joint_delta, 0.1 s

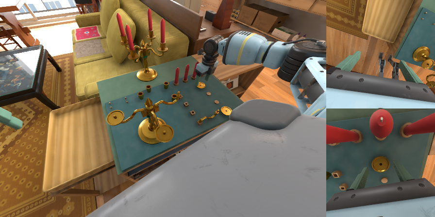R joints 109 65 -91 74 88 -77 8, 540 -523 56, 0 0 -100, 2 -100 0, 72. L joints 130 47 -76 108 -77 107 -116, 473 225 306, 0 0 -100, 0 -100 0, 110. Torso joints 341. Base. Head -32 54. Camera 198 -39 531, 50 -31 -81, -53 -85 0

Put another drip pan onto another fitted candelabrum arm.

R498500500501498503502500 B500500500
